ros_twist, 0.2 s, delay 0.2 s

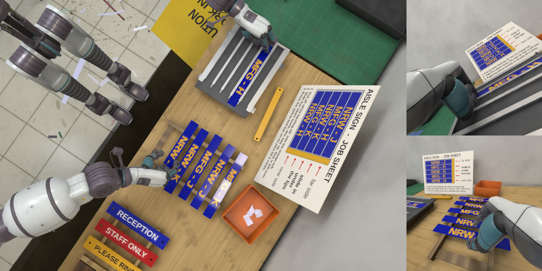R 568 -101 67, 0 58 -82, 100 1 0, 25, tips 21 27 153, 22 90 155, 9 55 93. L 641 446 63, 61 -2 -80, -80 -1 -61, 0, tips 30 -55 100, 25 -63 155, 8 -54 93. Base. Camera 670 -19 1041, -4 6 -100, 83 55 0

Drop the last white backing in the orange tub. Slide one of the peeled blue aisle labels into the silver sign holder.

right_twist: {linear: {x: 0.000, y: 0.000, z: 0.000}, angular: {x: 0.00, y: 0.00, z: 0.00}}
right_gripper: {position: 0.025}
right_thumb: {thumb_x: 0.000, thumb_y: 0.000, thumb_z: 0.000}
right_index: {index_x: 0.000, index_y: 0.000, index_z: 0.000}
right_middle: {middle_x: 0.000, middle_y: 0.000, middle_z: 0.000}
left_twist: {linear: {x: 0.001, y: -0.207, z: 0.028}, angular: {x: 0.00, y: 0.00, z: 0.00}}
left_gripper: {position: 0.000}
left_thumb: {thumb_x: 0.000, thumb_y: 0.000, thumb_z: 0.000}
left_index: {index_x: 0.001, index_y: -0.003, index_z: 0.002}
left_middle: {middle_x: 0.000, middle_y: 0.000, middle_z: 0.000}
cmd_vel: {linear: {x: 0.000, y: 0.000}, angular: {z: 0.00}}
